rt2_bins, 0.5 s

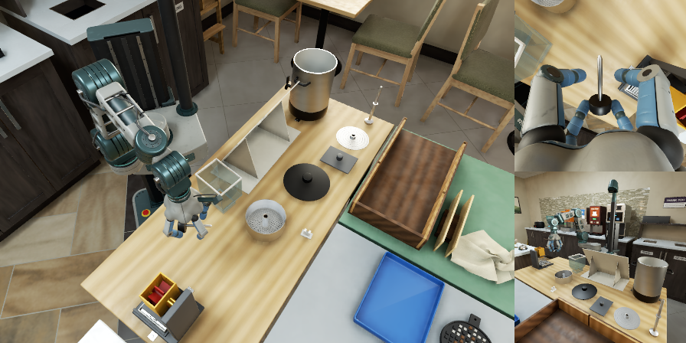R 515 52 974, 1 3 -100, 42 -91 -2, 65, tips 0 -45 158, 46 0 158, 0 39 158, -40 0 157. Base. Camera 1052 59 1862, -58 22 -78, 34 94 1

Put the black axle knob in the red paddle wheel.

0 139 38 120 125 129 57 175 128 128 128 128 128 128 128 128 128 128 128 128 128 128 128
